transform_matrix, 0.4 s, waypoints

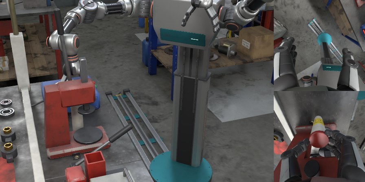R 723 -313 236, 6 7 -100, -68 73 2, 49, tips 0 -35 144, 23 23 145, 0 32 147, -23 23 146. L 448 186 542, 0 0 -100, 0 -100 0, 126, tips 0 76 145, 23 -74 147, 0 -74 147, -23 -74 147. Base. Camera 2053 643 1074, -80 -38 -46, -43 90 0
right matrix: -0.730 -0.682 0.056 0.723 -0.678 0.732 0.073 -0.313 -0.091 0.015 -0.996 0.236; gripper: 0.049; thumb: 0.000 -0.035 0.144; index: 0.023 0.023 0.145; middle: 0.000 0.032 0.147; ring: -0.023 0.023 0.146
left matrix: 1.000 0.000 0.001 0.448 0.000 -1.000 0.000 0.186 0.001 0.000 -1.000 0.542; gripper: 0.126; thumb: 0.000 0.076 0.145; index: 0.023 -0.074 0.147; middle: 0.000 -0.074 0.147; ring: -0.023 -0.074 0.147
base: 0.000 0.000 0.000

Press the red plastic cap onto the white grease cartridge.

right matrix: -0.730 -0.682 0.054 0.724 -0.678 0.732 0.071 -0.313 -0.088 0.015 -0.996 0.219; gripper: 0.035; thumb: 0.000 -0.004 0.133; index: 0.023 0.009 0.141; middle: 0.000 0.010 0.141; ring: -0.023 0.009 0.142
left matrix: 1.000 -0.001 0.000 0.449 -0.001 -1.000 0.000 0.186 0.000 0.000 -1.000 0.542
